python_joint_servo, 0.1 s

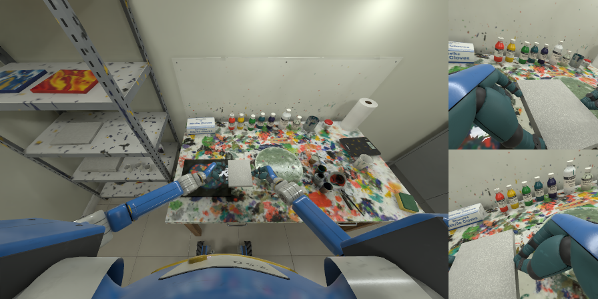R joints -5 33 -28 100 18 -22 80, 505 -152 167, 28 74 -61, 90 -42 -10, 0, tips 10 47 122, 17 52 126, 7 45 63. L joints 19 34 -57 88 16 -10 88, 505 -14 165, 0 -82 -58, -100 0 0, 52, tips 10 -2 124, 12 -94 125, 7 -44 66. Torso joints 827. Base. Head 0 52. Camera 129 -3 851, 61 0 -79, 0 -100 0
right.servo_j([-0.084, 0.584, -0.488, 1.737, 0.323, -0.392, 1.395])
right.gripper.move(0.000)
right.move_thumb(0.010, 0.047, 0.122)
right.move_index(0.017, 0.052, 0.126)
right.move_middle(0.007, 0.045, 0.063)
left.servo_j([0.337, 0.586, -1.000, 1.529, 0.282, -0.166, 1.539])
left.gripper.move(0.052)
left.move_thumb(0.010, -0.002, 0.124)
left.move_index(0.012, -0.094, 0.125)
left.move_middle(0.007, -0.044, 0.066)
torso.move(0.827)
base.move(0.000, 0.000, 0.000)
head.move(-0.002, 0.906)

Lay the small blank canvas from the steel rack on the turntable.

right.servo_j([-0.078, 0.574, -0.495, 1.734, 0.322, -0.389, 1.394])
right.move_thumb(0.017, 0.060, 0.116)
right.move_index(0.021, 0.030, 0.116)
left.servo_j([0.345, 0.577, -1.008, 1.524, 0.286, -0.156, 1.540])
left.gripper.move(0.037)
left.move_thumb(0.015, -0.006, 0.125)
left.move_index(0.016, -0.088, 0.126)
base.move(0.001, -0.056, -0.001)
head.move(-0.003, 0.907)
